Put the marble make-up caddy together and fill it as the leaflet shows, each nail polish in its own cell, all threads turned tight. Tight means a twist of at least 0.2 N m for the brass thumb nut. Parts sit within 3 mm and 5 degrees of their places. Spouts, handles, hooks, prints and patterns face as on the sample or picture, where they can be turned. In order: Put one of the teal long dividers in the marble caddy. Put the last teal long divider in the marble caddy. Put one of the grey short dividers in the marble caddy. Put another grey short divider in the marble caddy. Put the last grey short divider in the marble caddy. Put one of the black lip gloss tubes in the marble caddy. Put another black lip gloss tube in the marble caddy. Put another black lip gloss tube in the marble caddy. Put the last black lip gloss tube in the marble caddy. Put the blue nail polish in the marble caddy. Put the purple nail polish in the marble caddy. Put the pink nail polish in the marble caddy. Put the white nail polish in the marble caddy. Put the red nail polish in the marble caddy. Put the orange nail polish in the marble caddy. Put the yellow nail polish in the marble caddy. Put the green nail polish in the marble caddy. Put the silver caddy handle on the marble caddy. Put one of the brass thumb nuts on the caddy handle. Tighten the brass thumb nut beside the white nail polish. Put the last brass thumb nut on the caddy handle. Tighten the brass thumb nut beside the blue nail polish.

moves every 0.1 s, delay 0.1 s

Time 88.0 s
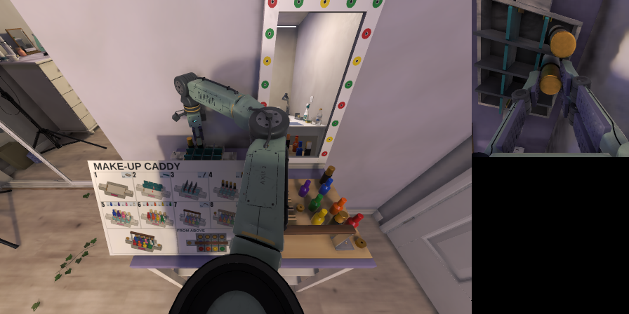C544 R457611396501600500475501597023e520556333

hold
hold
R500500500500501500510
hold
hold
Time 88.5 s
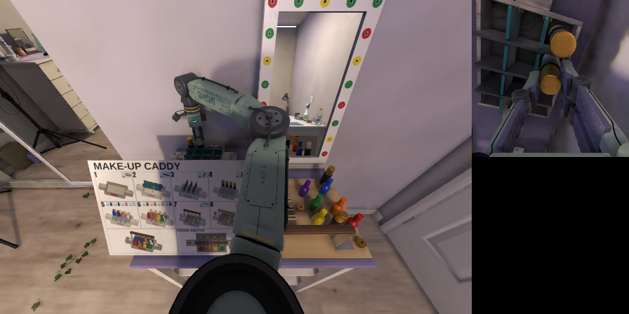C544 R457611396501600500475500597024e520556333

hold
R500497500
R500490500
R501478499
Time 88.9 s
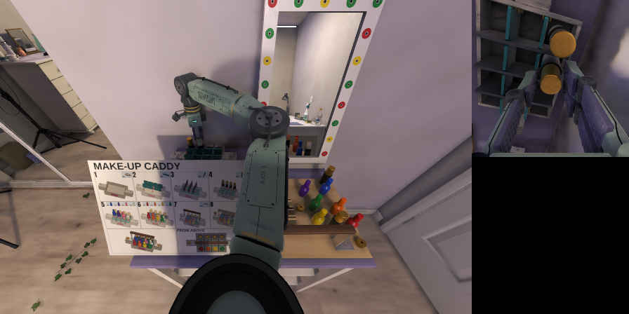C544 R457611396501600500476500597033e520556333

R504465497500499500500
R515463492
R531471483e530481485
R544486476e546485479
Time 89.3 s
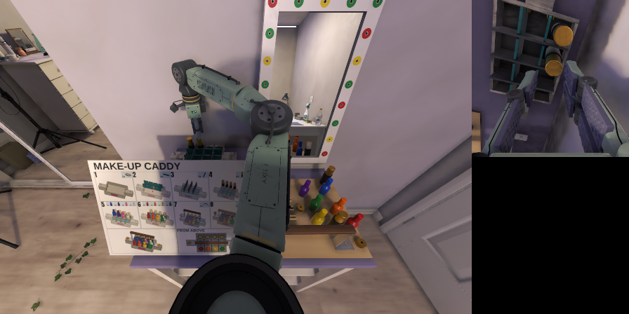C544 R459599395501600500475500597033e522551331

R549497473e552492476
R552502471e553497473
R551504472e550500471
R552505471e548501468
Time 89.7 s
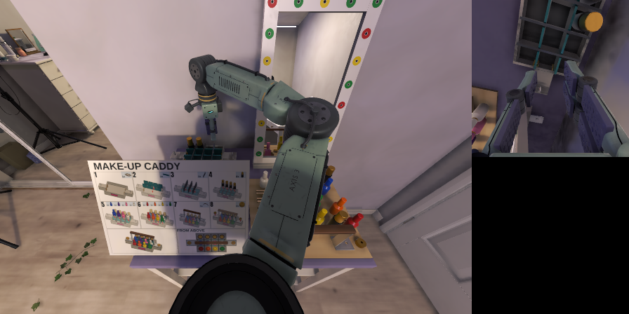C544 R478596385501600501475500597033e542546322

R551505472e544501466
R552505473e541502464
R554504474e539504462
R553504475e535505462
